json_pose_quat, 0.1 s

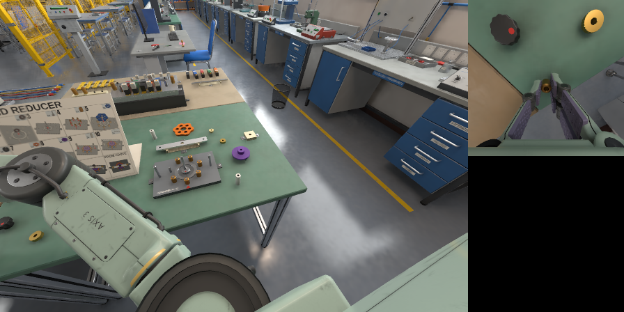R 579 561 32, 0 0 -100, -69 -72 0, 16. Base. Camera 231 -30 521, 64 -26 -72, -38 -93 0
{"arm": {"position": [0.579, 0.561, 0.032], "rotation": [0.001, 0.927, -0.375, 0.000], "gripper": 0.016}, "base": [0.000, 0.000, 0.000]}

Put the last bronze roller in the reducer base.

{"arm": {"position": [0.584, 0.538, 0.059], "rotation": [0.001, 0.927, -0.375, -0.001], "gripper": 0.009}}
